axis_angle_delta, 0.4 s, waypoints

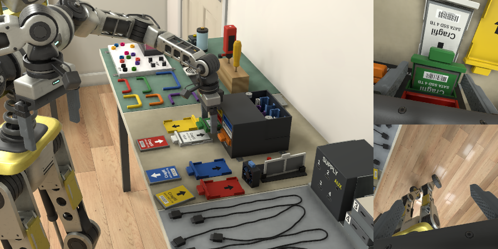R 290 -349 413, 0 0 -100, -29 -96 0, 110. L 455 361 56, 5 3 -100, -49 87 0, 89. Base. Camera 744 -1128 931, -21 84 -50, 97 24 1

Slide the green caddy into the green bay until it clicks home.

right position: 0.0 0.0 0.0
left position: -3.4 -1.9 0.3; rotation: 0.48 -0.88 0.01 19.2; gripper: 8.8
base: 0.0 0.0 0.0
